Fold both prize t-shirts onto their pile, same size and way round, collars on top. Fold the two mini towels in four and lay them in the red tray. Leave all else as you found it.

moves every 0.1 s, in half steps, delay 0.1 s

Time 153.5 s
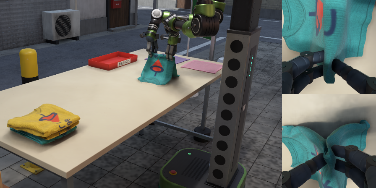C520 R526610738507600496549500587004t500490642i512511644m488510645e616553745 L554610722493600504549500587004t500510643i512489645m488490645e580549624

R502420500 L502418500
R502422500 L502420500
R502422500 L502424500
R502426500 L502428500
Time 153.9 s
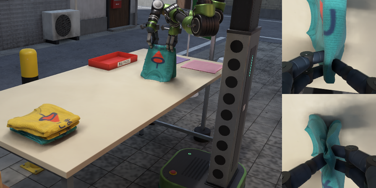C520 R526598738507600496550500587004t500490642i512511644m488510645e616553745 L554598722493600504549500587004t500510643i512489645m488490645e580549624

R502428500 L502430500
R502434500 L504434499
R502438500 L504440499
R502446500 L503446497
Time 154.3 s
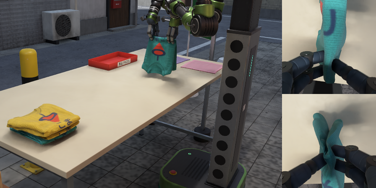C520 R526587738506600496550500587004t500490642i512511644m488510645e614552745 L554587722493600504549500587004t500510643i512489645m488490645e579550625

R502452500 L501450498
R502458500 L502456500
R502464500 L502466500
R502476500 L502478500
